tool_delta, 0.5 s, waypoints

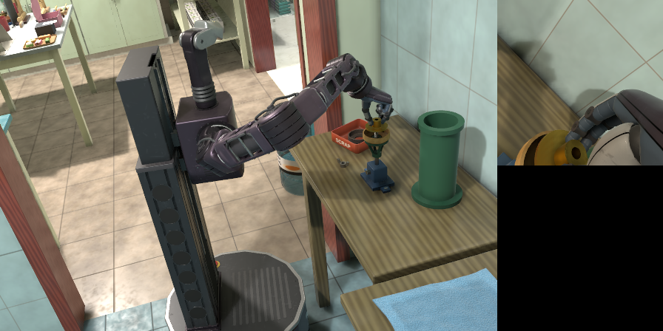R 246 658 1198, 0 100 0, 95 0 31, 16, tips 13 24 104, 21 53 106, 6 53 105, -9 35 47, -18 35 43. Base. Camera 856, -8 53 85, 99 15 0

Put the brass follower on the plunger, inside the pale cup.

R500500513500500500485t502519494i498488496m500493497r500501499l501499501 B500500500
